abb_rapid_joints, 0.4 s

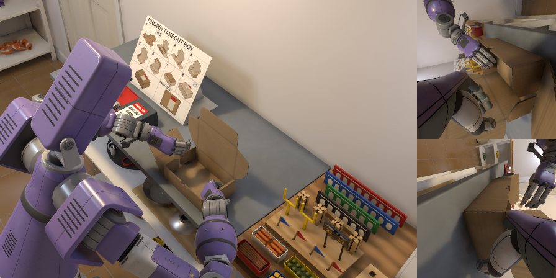R joints 59 55 -61 112 52 -27 -54, 514 -115 27, 74 3 -67, -4 100 1, 33, tips 15 27 124, 21 77 125, 4 74 126, -12 73 122. L joints 61 58 -59 125 28 -31 -37, 510 105 112, 88 0 -47, 2 100 3, 16, tips 15 -31 125, 22 -63 126, 4 -61 125, -13 -62 122. Torso joints 470. Base. Camera -172 -847 1272, 46 55 -69, 77 -63 1
T_ROB_R: MoveAbsJ [58.8,54.7,-61.2,112.2,51.7,-27.4,-53.8], vmax, fine, tool0;
T_ROB_R: g_MoveTo 32.9;
T_ROB_R: Set_thumb [15.2,27.3,124.0];
T_ROB_R: Set_index [21.2,76.6,124.8];
T_ROB_R: Set_middle [4.1,73.8,125.6];
T_ROB_R: Set_ring [-12.0,73.1,121.7];
T_ROB_L: MoveAbsJ [60.5,58.5,-59.2,125.5,28.2,-31.1,-36.5], vmax, fine, tool0;
T_ROB_L: g_MoveTo 16.2;
T_ROB_L: Set_thumb [14.8,-31.0,124.5];
T_ROB_L: Set_index [21.7,-62.9,125.5];
T_ROB_L: Set_middle [3.6,-61.5,125.2];
T_ROB_L: Set_ring [-12.8,-62.4,121.7];
Set_torso [469.6];
Set_base [0.0,0.0,0.0];

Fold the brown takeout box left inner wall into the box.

T_ROB_R: MoveAbsJ [57.9,51.5,-60.6,110.3,47.3,-27.7,-53.1], vmax, fine, tool0;
T_ROB_R: g_MoveTo 30.3;
T_ROB_R: Set_thumb [15.3,25.5,124.6];
T_ROB_R: Set_index [21.2,70.4,125.6];
T_ROB_R: Set_middle [4.2,68.4,125.3];
T_ROB_R: Set_ring [-12.0,69.1,121.7];
T_ROB_L: MoveAbsJ [76.9,66.5,-70.6,120.4,71.3,-22.7,-54.4], vmax, fine, tool0;
T_ROB_L: g_MoveTo 15.9;
T_ROB_L: Set_thumb [14.9,-30.4,123.9];
T_ROB_L: Set_index [21.7,-62.7,125.3];
T_ROB_L: Set_middle [3.6,-61.8,125.5];
T_ROB_L: Set_ring [-12.8,-62.6,121.7];
